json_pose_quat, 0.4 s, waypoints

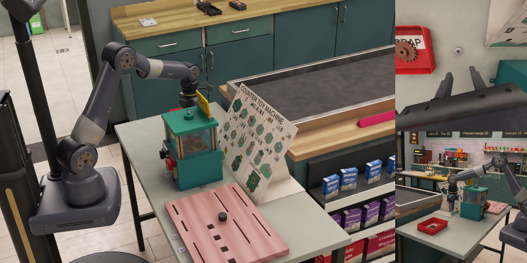R 491 307 883, -1 -1 -100, 51 -86 0, 40. Base. Camera 376 -1390 1805, 7 87 -50, 99 -12 -7
{"arm": {"position": [0.491, 0.307, 0.883], "rotation": [0.003, 0.965, 0.263, -0.004], "gripper": 0.040}, "base": [0.000, 0.000, 0.000]}

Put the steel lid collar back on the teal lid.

{"arm": {"position": [0.519, 0.321, 0.806], "rotation": [0.002, 0.965, 0.263, -0.002]}}
